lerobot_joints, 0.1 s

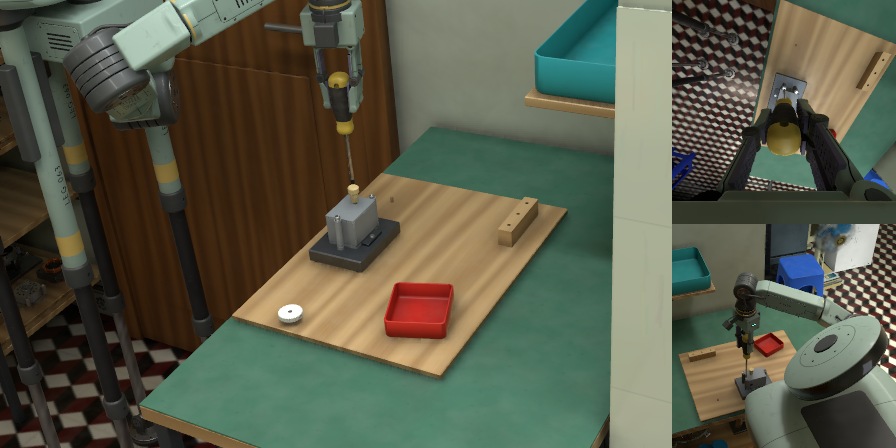R joints 59 118 -64 108 -55 103 -46, 610 38 268, 0 0 -100, 96 28 0, 31. Torso joints 611. Base. Camera 1503 -1283 1008, -49 70 -52, 85 52 -11
{"j1.pos": 58.6, "j2.pos": 117.8, "j3.pos": -63.5, "j4.pos": 108.3, "j5.pos": -54.5, "j6.pos": 103.3, "j7.pos": -45.5, "grip.pos": 26, "t1.pos": 610.7, "forward.pos": 0.0, "left.pos": 0.0, "turn_left.pos": 0.0}

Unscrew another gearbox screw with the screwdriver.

{"j1.pos": 59.2, "j2.pos": 118.8, "j3.pos": -63.9, "j4.pos": 108.3, "j5.pos": -53.8, "j6.pos": 102.3, "j7.pos": -14.8, "grip.pos": 0, "t1.pos": 609.9, "forward.pos": 0.0, "left.pos": -0.2, "turn_left.pos": 0.0}
